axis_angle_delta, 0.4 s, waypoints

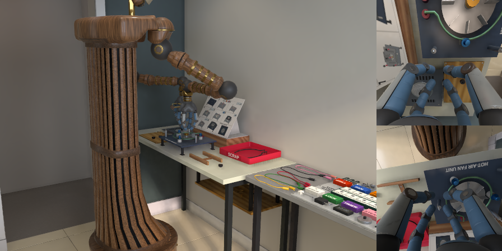R 383 -98 179, -1 0 -100, 86 50 0, 36, tips 0 -28 179, 27 0 178, 0 27 178, -28 0 179. L 559 178 169, 1 0 -100, -78 -62 0, 36, tips 0 28 179, 28 0 179, 0 -27 179, -28 0 179. Base. Camera -1232 -2185 789, 60 77 -22, 79 -61 0

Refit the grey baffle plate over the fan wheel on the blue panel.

right position: 0.3 14.9 0.0; rotation: -0.01 -0.02 -1.00 22.4; thumb: 0.0 0.0 0.0; index: 0.0 0.0 0.0; middle: 0.0 0.0 0.0; ring: 0.0 0.0 0.0
left position: 1.9 14.6 0.0; rotation: 0.36 0.68 0.64 0.6; gripper: 3.5; index: 0.0 0.0 0.0; middle: 0.0 0.0 0.0; ring: 0.0 0.0 0.0
